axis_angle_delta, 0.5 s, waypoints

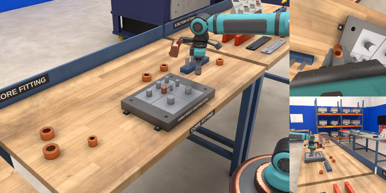R 534 77 970, 0 0 -100, -48 87 0, 28. Camera -150 1231 1619, 57 -64 -51, -75 -66 -2

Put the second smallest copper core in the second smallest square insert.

position: 4.6 13.9 1.2; rotation: 0.97 -0.12 -0.19 0.4; gripper: 1.8
